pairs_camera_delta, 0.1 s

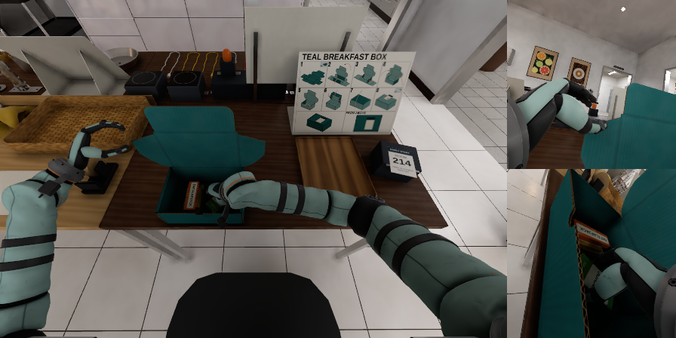R -109 106 603, 0 57 82, -77 -53 36, 42, tips 13 13 104, 17 68 105, 3 68 105. L -327 -78 461, 87 -23 43, 26 96 -1, 37, tips 13 -14 104, 18 -64 105, 4 -64 105. Base. Head 0 47. Camera 1351, 0 -57 -82

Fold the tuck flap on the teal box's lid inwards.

R: position x=+1 y=+4 z=+6 rotation rx=-0.2 ry=+0.1 rz=+0.0 grip=-15 thumb thumb_x=+3 thumb_y=+27 thumb_z=-7 index index_x=+0 index_y=-19 index_z=-4 middle middle_x=+0 middle_y=-8 middle_z=-1 | L: position x=+44 y=-14 z=+9 rotation rx=-0.6 ry=-4.3 rz=-4.0 grip=+1 thumb thumb_x=+0 thumb_y=+0 thumb_z=+0 index index_x=+0 index_y=+0 index_z=+0 middle middle_x=+0 middle_y=+0 middle_z=+0 | base forward=+0 left=+0 turn_left=+0.0
